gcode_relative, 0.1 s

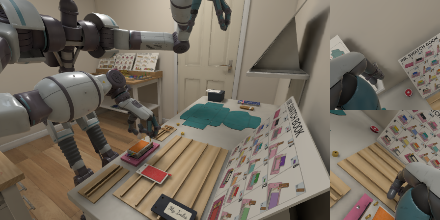R 505 -13 71, 0 -2 -100, 99 17 0, 34, tips 24 21 138, 24 96 139, 8 54 92. L 660 239 496, 0 0 -100, -100 0 0, 119, tips 22 14 152, 30 -130 154, 6 -130 154. Base. Camera 906 -455 412, -51 78 -36, 84 54 -2

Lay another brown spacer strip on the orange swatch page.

T1 G91 G1 X-1.0 Y17.4 Z1.2 A0.0 B-0.1 C6.2 S33.5
